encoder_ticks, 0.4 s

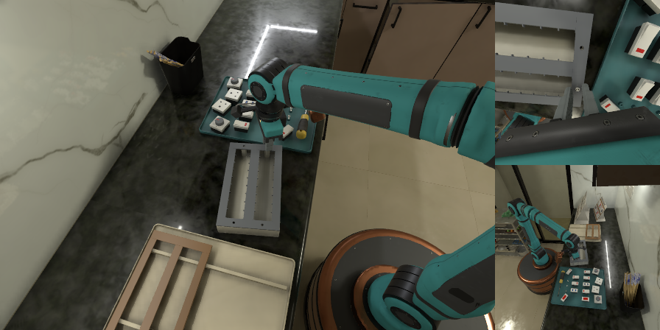R joints 39 -2 110 0 72 125, 501 -353 67, 0 0 -100, 28 -96 0, 18. Base. Camera 513 157 692, 6 -57 -82, -100 -6 -3
2489,2028,3298,2047,2865,3469,18,0,0,2048

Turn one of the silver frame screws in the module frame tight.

2488,2027,3297,2046,2864,2804,18,0,0,2048
